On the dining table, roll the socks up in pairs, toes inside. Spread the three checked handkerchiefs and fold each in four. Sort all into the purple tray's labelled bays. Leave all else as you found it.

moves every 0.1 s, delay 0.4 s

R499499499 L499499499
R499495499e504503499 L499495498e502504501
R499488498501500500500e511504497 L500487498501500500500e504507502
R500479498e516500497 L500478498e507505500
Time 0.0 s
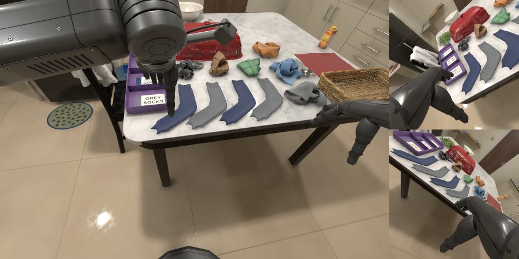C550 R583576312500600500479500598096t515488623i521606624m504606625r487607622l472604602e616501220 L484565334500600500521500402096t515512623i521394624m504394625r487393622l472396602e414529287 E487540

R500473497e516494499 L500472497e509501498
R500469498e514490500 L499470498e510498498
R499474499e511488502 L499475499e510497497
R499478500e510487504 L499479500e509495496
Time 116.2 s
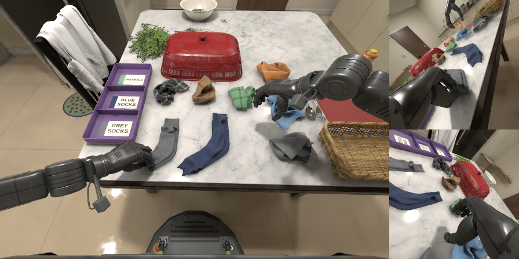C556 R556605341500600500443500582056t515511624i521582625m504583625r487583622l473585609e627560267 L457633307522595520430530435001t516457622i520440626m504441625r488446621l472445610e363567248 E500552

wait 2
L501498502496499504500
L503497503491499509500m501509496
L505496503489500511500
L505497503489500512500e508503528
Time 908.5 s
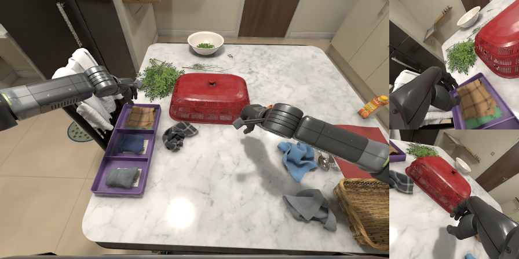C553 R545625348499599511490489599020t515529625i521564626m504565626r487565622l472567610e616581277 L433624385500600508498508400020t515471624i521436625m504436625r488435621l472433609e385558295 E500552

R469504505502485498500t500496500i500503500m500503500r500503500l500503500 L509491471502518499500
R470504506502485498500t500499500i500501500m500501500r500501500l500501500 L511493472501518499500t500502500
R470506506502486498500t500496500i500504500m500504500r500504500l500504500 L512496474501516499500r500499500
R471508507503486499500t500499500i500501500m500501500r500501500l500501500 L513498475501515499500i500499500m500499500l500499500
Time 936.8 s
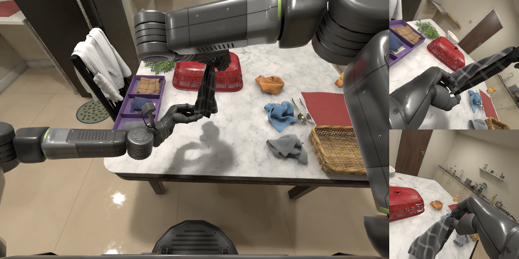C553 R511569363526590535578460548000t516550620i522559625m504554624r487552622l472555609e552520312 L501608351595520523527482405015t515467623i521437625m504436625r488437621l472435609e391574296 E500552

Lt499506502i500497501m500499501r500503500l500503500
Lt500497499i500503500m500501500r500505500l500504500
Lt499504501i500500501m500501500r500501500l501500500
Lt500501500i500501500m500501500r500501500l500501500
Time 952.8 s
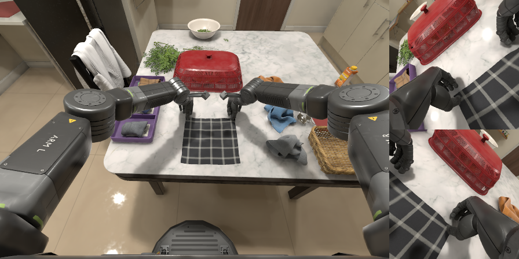C553 R542652388497599485487514598021t515529625i521564626m504565626r487566621l472567609e582564310 L491652389502599485485486402020t515471624i521436625m504435625r487434621l473433609e439570315 E500552

R500479475504500500500t500497500i500504500m500503500r500503500l500504500 L498480475504500499500t500505500i500495500m500495500r500495500l500495500
R499485475t500496500i500504500m500504500r500504500l500504500 L498485475r500497500l500497500
R499489475 L499489475t500505500i500495500m500495500r500495500l500495500
R499492474500500500500t500495500i500504500m500504500r500504500l500504500 L500492474500500500500l500497500
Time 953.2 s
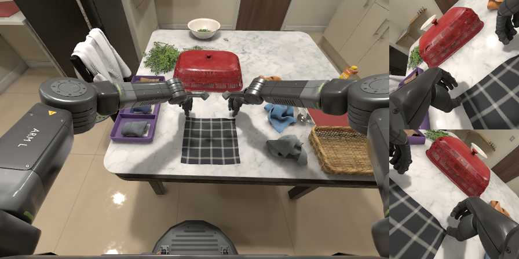C553 R542643385495600496487503599029t515525625i521568626m504569626r487569622l472571609e592554307 L491643385505600497485497401029t515475624i521431625m504431625r487430622l473428609e427561316 E500552

R500493472501500500500 L499493472t500505500i500495500m500495500r500495500l500495500e487494497
R500495471t500495500i500505500m500505500r500505500l500505500 L499495471501500500500e488494497
R500496476 L499497476
R499498487 L499498487
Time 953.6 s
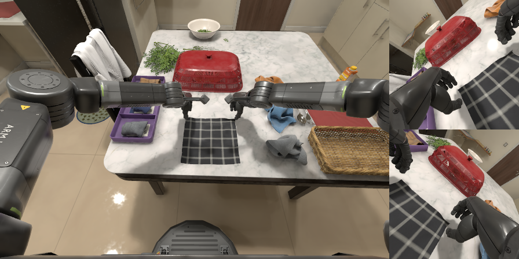C553 R542638377495600500487500599036t515521625i521573626m504573626r487573622l472575609e598552304 L490638377505600500485501401038t515479624i521427625m504426625r487426622l473424609e421558315 E500552

R499499496500500500500
hold
hold
R498512490501502499500e498507501 L500512491500499501500t500501500
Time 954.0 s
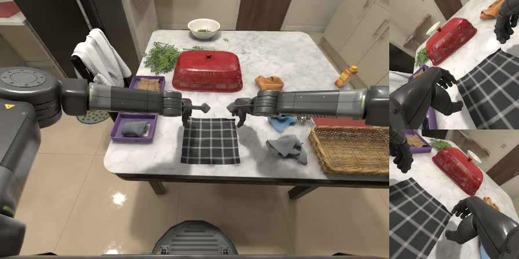C553 R542636367495600501487498599046t514516625i521578626m504578626r487578622l472580609e604552299 L490636367505600501485502401047t515484624i521422625m504422625r487421622l472419609e416556314 E500552

R496524482501504498500t501499500i500501500m500501500r500501500l500501500 L500525483500498503500i500499500m500499500r500499500l500499500
R495528480501505497500 L500530481500497504500
R495523485502505497500 L499524486501496503500
R497519489t500499500 L499520490501497502500
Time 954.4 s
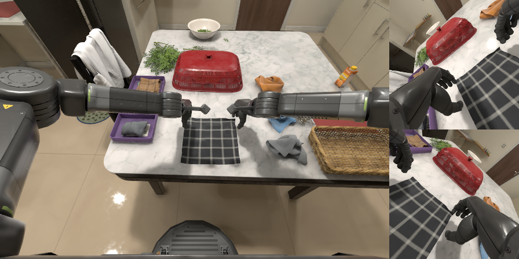C553 R542636366495600501487499599048t514516625i521578626m504579626r487579622l472581609e605552299 L490636366505600501485502401047t515484624i521422625m504421625r487421622l472419609e416556314 E500552

R498516492501502499500 L499516493500498501500
R499512495500502499500 L499512495e505507500
R499510497 L499510497500499500500e504505500
R499508498 L499508498e503505500
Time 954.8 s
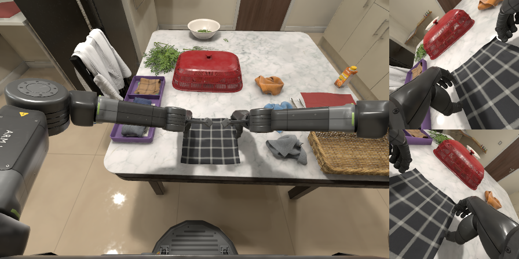C553 R541646360498600503493497600049t515515625i521579626m504579626r487580622l472582609e603559299 L490646360501600501489502401049t515485624i521421625m504421625r487420622l472418609e418563314 E500552

R499506499 L499506499e502505500
R499504499 L500504499e502503500
R499502499 L500503499
hold
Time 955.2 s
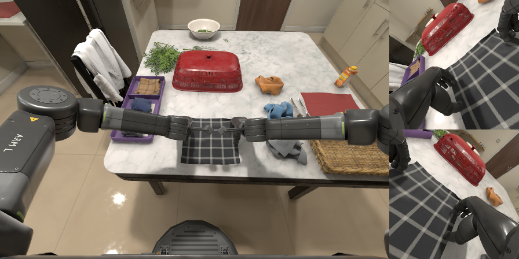C553 R541653357500600503496497600050t515514625i521579626m504579626r487580622l472582609e602565300 L490653358500600501491501400049t515485624i521421625m504421625r487420622l472418609e420568313 E500552

hold
R500499499
hold
hold
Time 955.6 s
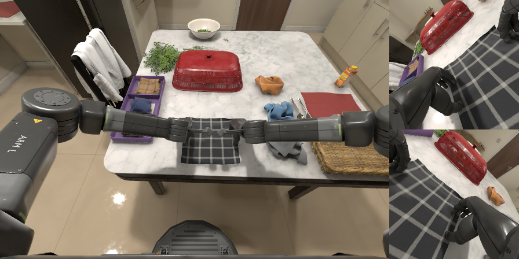C553 R540654357500600503496497600050t515514625i521579626m504579626r487580622l472582609e602565300 L490655358500600501492501400049t515485624i521421625m504421625r487420622l472418609e420568313 E500552

hold
R500501499 L499501499
L499503499
R500502499 L499504499t500501500
Lm501500500
Lt501501501
R500503500
Lm500499500
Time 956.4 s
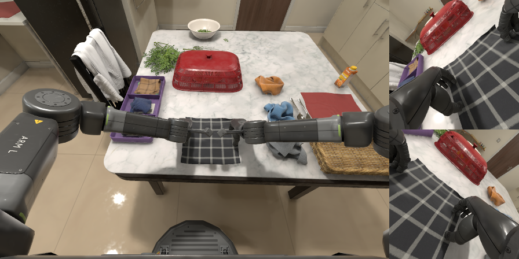C553 R541655357500600503496497600050t515515625i521579626m504579626r487580622l472582609e602566300 L490655358500600502491502400049t515485624i521421625m504421625r487420622l472418609e421569313 E500552

hold
L499504498501500500500
Rt500500499
hold
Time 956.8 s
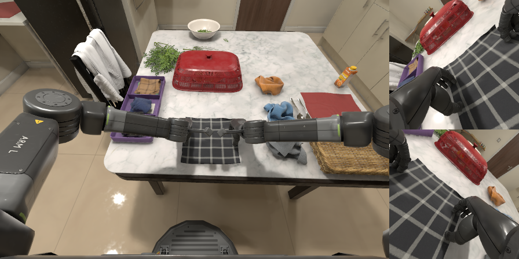C553 R540655358500600503496497600050t515514625i521579626m504579626r487580622l472582609e601566300 L490655359500600501492501400049t514486624i521421625m504421625r487420622l472418609e421569314 E500552

R500502499
Lt502501500
R500502499500500500500t500501501 L499504499499500500500
R500502499498500500500 L499503499498500500500
hold
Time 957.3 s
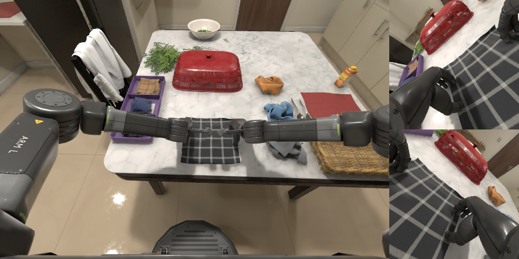C553 R541655358500600503496497600051t515514623i521579626m504580626r487580622l472582609e601566300 L490655359500600502491502400050t514485624i521421625m504420625r487420622l472418609e421569314 E500552

L499503498m500500501
hold
R500503499
L499504498t501500501
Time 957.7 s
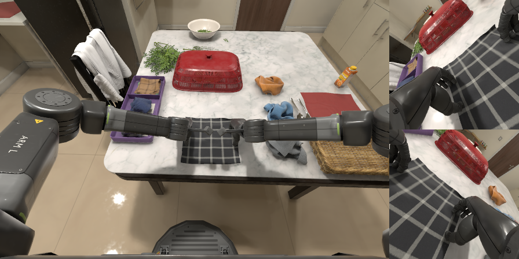C553 R540655358500600501496499600050t515514624i521579626m504580625r487580622l472582609e601565300 L490655359500600500491500400050t515486624i521421625m504420625r487420622l472418609e421568314 E500552

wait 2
Rm501500500 L499504498t501500500m499500500
R500503499499500500500 L499504498499500500500
R500502499498500500500 L499503498498500500500
hold
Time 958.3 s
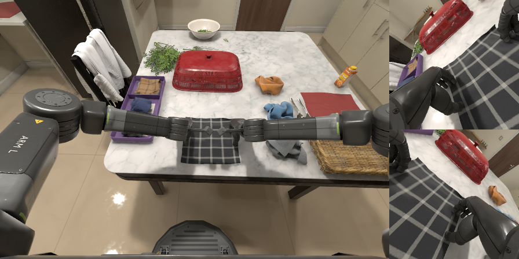C553 R540655358500600501496499600050t515514624i521579626m504579625r487580622l472582609e601565301 L490655359500600500491500400050t515486625i521421625m504421625r487420622l472418609e421569314 E500552

Rt500503500i500498500m500498500r500498500l500498500 Lt500498500i500502501m500502501r500502500l500502500
R500503498t500507500i500496500r500494500l500494500 L499504498t500493499i500503500m500501500r500505500l500506500
Rt501513498i500493499m500497499r500494500 Lt500485497i500507499m500503499r500506500
Rt501516497i500490498m500495499r500495500l501495500 Lt500482496i500510498m500505499r500505500l500505500
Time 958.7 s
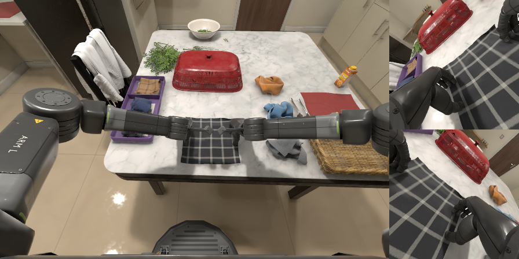C553 R540655358499600499496501600050t515514624i521579626m505579625r487580622l472582609e601565301 L490655359500600499491499400050t516486625i521421625m504421625r487420622l472418609e421568314 E500552

Ri500492499m500495500r500496500l501496500 Lt500486497i500509499m500505500r500504500l500503500
Rt500505499m500496500r500495500l500496500 Lt500493499i500506500m500505500r500504500l500504500
Rt500500501m499497501r500495500l500496500 Lt500499501r500504500l500504500
R500503498t500498501i500498500r500496500l500496500 Lt500502501i500502500m500503500r500505500l500505500
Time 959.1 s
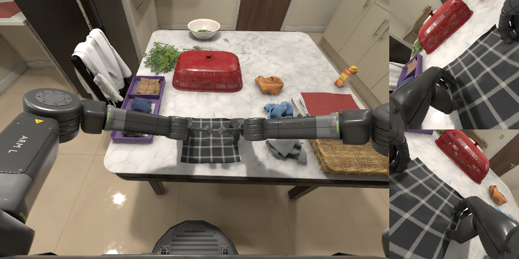C553 R540655358499600500496500600037t515523624i521575625m505576624r487574622l472576609e601565301 L490655359500600499491499400036t516475623i521425625m504423624r487426622l472424609e421569314 E500552

Rt500500501i500498500m500498500r500497500l500496500 L498504497i500503500r500504500l500504500
Rt500502500i500497500m500498500r500497500 Lt500502501m500502501r500503500l500503500
R500503497t500501500i500498500l500498500 Lt500502501i500501501
Rt500499501m500499501r500498500l500498500 Lt500503501r500502500l500502500
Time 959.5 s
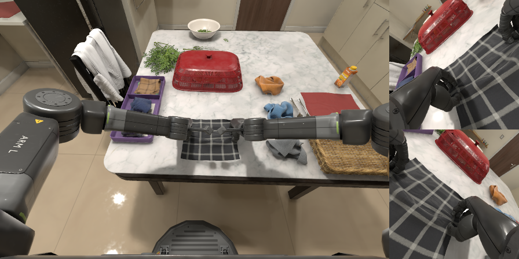C553 R540655358499600500496500600024t516531623i521568624m504571624r487568622l472570609e601565301 L490655359500600499491499400021t516467622i521432624m504429624r487431622l472430609e421569314 E500552

Rt499497501i500500501m500499501
Rr500499500l500498500 Lt500502501r500502500l500502500
Rr500498500l500498500 Lt499502501
Rm500499500
Rl500499500 Lm500501500r500501500
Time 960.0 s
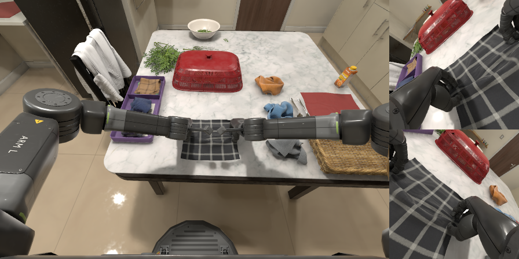C553 R540655358499600500496500600021t516531623i521566625m504568625r487564622l472566609e601565301 L490655359501600499491499400023t516471623i521433625m504431625r487436622l472434609e421569314 E500552

R500503497500500499500t500498500r500499500 L499504497499500501500t500501500l500501500
R500503497501500499500 L499504497500500501500
R500503497501500500500r500501500 L499504497501500500500
R500503497501500500500t500497501m500501500r500504500l500503500 L498503496501500500500i500498501m500499501r500497500l500497500
Rt500498501r500501500l500501500 Lr500499500l500498500
R500502498t501506499i500496499m500499500r500499500 Lt501492498i500504499m500502499l501500500
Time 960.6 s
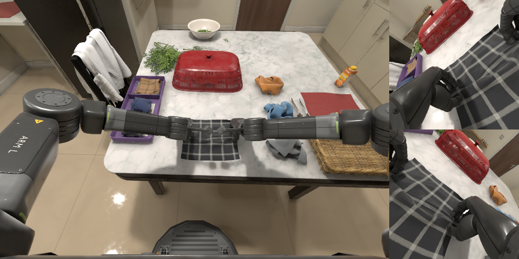C553 R540655358500600500496500600022t515529624i521566625m504567625r487562622l472564609e601565301 L490655359500600499491499400024t515472624i521433625m504432625r487437622l472435609e421569314 E500552

R500502498501500500500t502516495i500490497m500495499l500498500 L499504498500500500500t502481494i500510497m500505498r500501500
Rt503526490i500485495m500492498 Lt503472489i500515495m501508497r500501500
Rt502523490i500487496m500492498r500498500l500498500 Lt502478490i500513496m501507498r500501500l500501500
R500501498t502515494m500495499r500497500l500498500 L499502498501499501500t501486494m500505499r500502500l500502500
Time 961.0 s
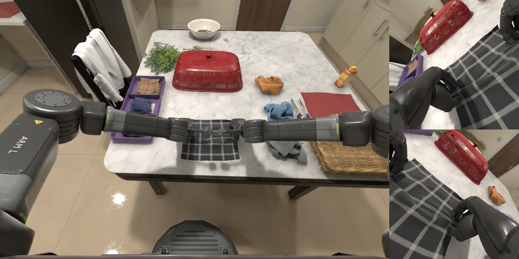C553 R540655358500600502496498600022t515530623i521567625m504568625r487564622l472566610e601566300 L490655359500600501491501400024t515472624i521433625m504431625r487436622l472433609e420569313 E500552

Rt502514494i499489497m500496499l501497500 L499502497t501486494i499510497r500502500
R500502498t502515493i499488496m500495499r500497500l501497500 L499503497500500500500t501485494i499511497m500504500r500503500l500503500
Rt502515493i499486496m501494499r500497500l500497500 Lt501485493i499512496r500503500l500503500
Rt502516492i499486495r500497500l500497500 Lt502485493i499513496m500505499r500503500l500503500
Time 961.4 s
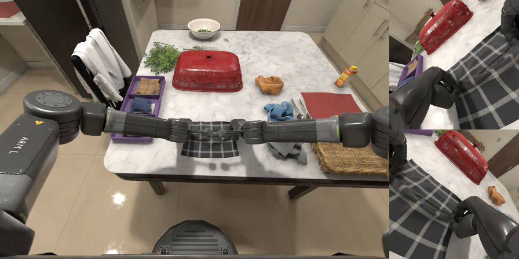C553 R540656358500600503496497600000t516545619i521559623m504561623r487562622l472564609e601566300 L490656358501600502491502400000t517455619i521441623m505439622r487437622l473435609e420569313 E500552

Rt502517492i499485495m500494498 Lt502484493i499514496l500502500
Rm500494498r500498500l500498500 Lt502484492r500502500
Lt502483491i500515495m501505498r500502500l500502500
Rt502518491i499484494m501493497l500499500 Lt502482491m501505499r500502500
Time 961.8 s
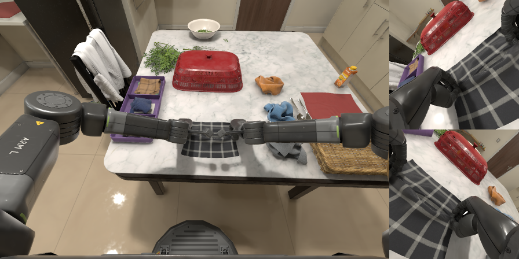C553 R540655358499600503496496600000t516546620i521559624m504559624r487558622l472560610e601567300 L490655359501600503492503400000t517453619i521440624m504440623r487440622l473439609e421570313 E500552

Rt502519491r500499500l500499500 L498505498
Li499516495m500505498l500501500
Rr500499500 Lm500505498r500501500l500501500
R501502499i500483494l500499500 L499504498t502481491m500506498
R501498499 L498500498t502480490i500516494r500501500l500501500
R501494499499499499500 L498496498498501501500i500517494r500501500l500501500
R500490500499498499500t503519490m500492497r500499500 L499491498t502480490m501506498r500502500l500502500
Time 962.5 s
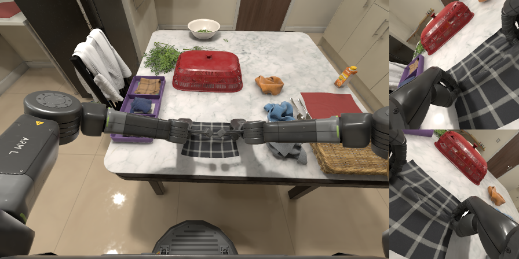C553 R540655358499600504496496600000t516546620i520559625m505559624r487555622l472557609e601567300 L490655359501600503492503400000t517454620i520441625m504442624r487444622l473442609e421570313 E500552

R499486500t503520490i500482493l500499500 L500487498i499518493
R499484499499498500500 L499485498500501500500t502479489
R499484498499498500500r500499500 L499484499i498518493r500501500l500501500
R500483499m500492497 L499483499499500500500m500505498
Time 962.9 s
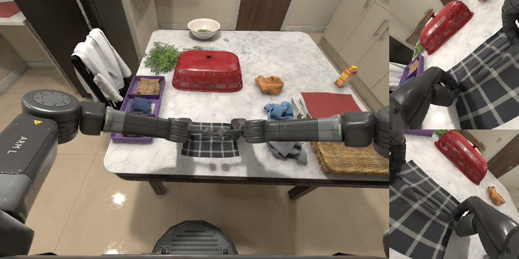C553 R541653357500600502495498600000t516546620i520559625m505558624r487554622l472556609e602565299 L490654358500600501491501400000t517453621i522441625m504444624r487446622l472444609e420568313 E500552

R500483498t503521490r500499500l500499500 L500483498i497519493e499487502
R499481498i500481493 L499482497
R499480496499500500500t503521489r500499500e501486501 L499481496t502478489m500505498r500501500l500501500
R499480495t503521489 L499480496499500500500
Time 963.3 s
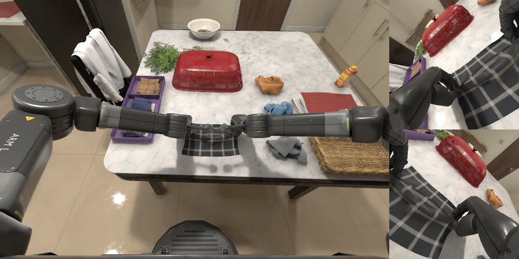C553 R541647357500600501493499600000t516546621i520559625m504557624r487553622l472555609e604561299 L490648358500600501490501400000t517453621i522441626m505445624r487447622l472445609e418565313 E500552

R500479494i499480492m501493497r500499500l500499500 L500479495i500520492m500506497
R499480494t502522489r500499500 L500479494t503477488r500501500l500501500
R499479493499499500500m501493497 L500480493499500500500
R499480491498499499500t502522488r500499500 L499479491498500501500r500501500e496485500
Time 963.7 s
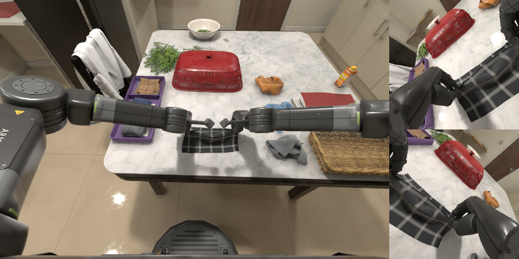C553 R540640356500600501493499600000t517546621i521559626m504556624r487552622l472554609e605556298 L490640357500600500490500400000t516453621i520441626m504445624r487448622l472446609e417560314 E500552

R499479490497500499500i497479492l501499500 L499479490497500501500i495520492e496483500
R499479487496500499500m500493497 L500478487497500500500e497483500
R499480485496500500500 L499480485497500500500
R499482484497500500500t501523488m500493497r500499500l500499500 L499483484497500500500
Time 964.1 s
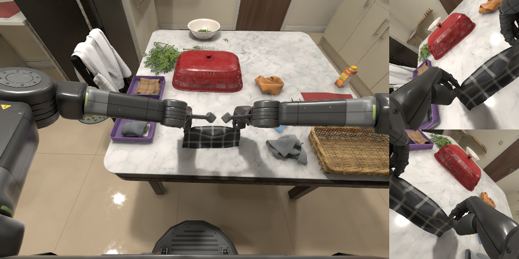C553 R540632354500600499492501600000t518547621i523559626m504555624r487551622l472553609e608551297 L490632354499600498490498400000t518452621i525441626m504448623r487449622l472447609e415555314 E500552

R499486483497500500500e505489495 L499486483496500500500
R499490482497500500500i496479491 L500491482496500501500
R500493482497500499500m501493497r500499500 L500493482497500501500
R500496481496500499500l500499500 L500496482497500500500
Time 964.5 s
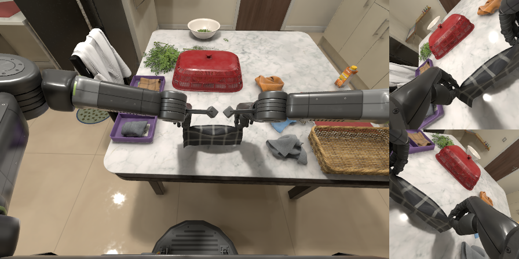C553 R540624348501600495492505600000t518547622i524558627m504553624r487550622l473552610e610546295 L490624348499600494490494401000t517452621i522440626m504448623r487449622l472447609e413549313 E500552

R499496481496500500500t502523488i490484493 L499496481497500500500
R499497480497500500500 L499497480496500500500
R499498481497500499500 L499497481497500500500
R499498488i494481492 L499499487
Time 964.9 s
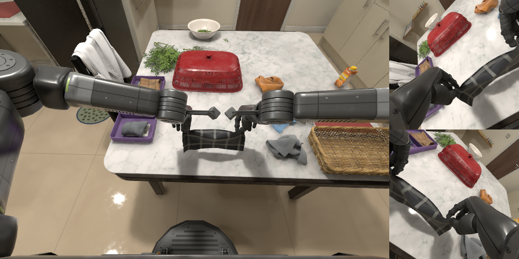C553 R540621341501600491492509599000t517548621i530554625m503554624r487549622l472552610e611544293 L490622342498599490490490401000t517452621i522440626m504448623r487449622l472447609e413547313 E500552

R499498496499500500500
R499499499t505521488i497479491
Rr500499500
hold
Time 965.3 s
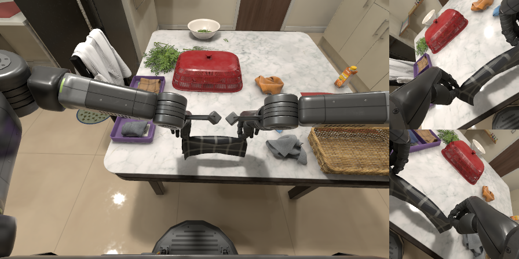C553 R540621334502599486492514599000t514549621i522557626m503555625r487549622l472551610e613544292 L490621334498599486491486401000t517452621i522440626m504448623r487449622l472447609e411547313 E500552

Rm502488494
Rt504521488
hold
hold
